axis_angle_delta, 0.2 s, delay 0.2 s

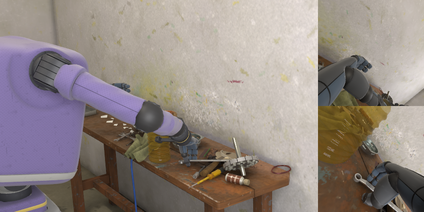R 606 -230 638, 14 -5 -99, 84 54 10, 31, tips 16 17 105, 26 63 106, 7 63 106. L 522 164 848, 7 -100 1, -100 -7 -2, 83, tips 17 11 104, 26 -92 107, 7 -92 107. Camera -434 -1761 1369, 50 83 -27, 85 -53 -6

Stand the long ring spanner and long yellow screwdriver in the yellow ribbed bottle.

right position: 0.1 0.1 -0.2; rotation: 0.08 -0.95 0.29 0.1; gripper: 2.6; thumb: 0.1 0.4 0.0; index: 0.0 -0.4 0.0; middle: 0.0 -0.4 0.0
left position: 0.0 0.0 0.0
